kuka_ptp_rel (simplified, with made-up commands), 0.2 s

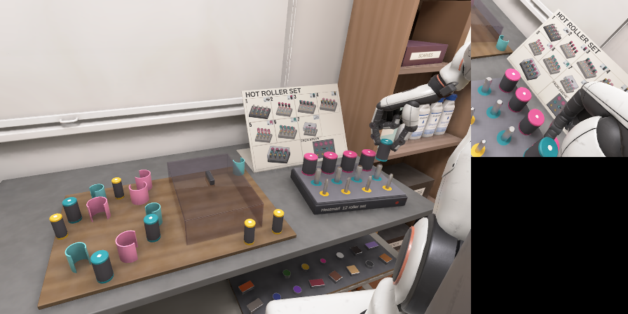R joints 41 28 87 21 73 -115, 604 -290 176, 0 1 -100, 82 57 0, 15, tips 22 42 176, 22 92 178, 10 64 89, -15 60 80, -31 59 73. Torso joints 531. Base. Camera -115 283 540, 87 -12 -47, -13 -99 2

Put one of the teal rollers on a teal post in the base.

PTP_REL {A1 0.16, A2 0.54, A3 -0.21, A4 0.17, A5 -0.18, A6 -0.31}
GRIP(0.4)
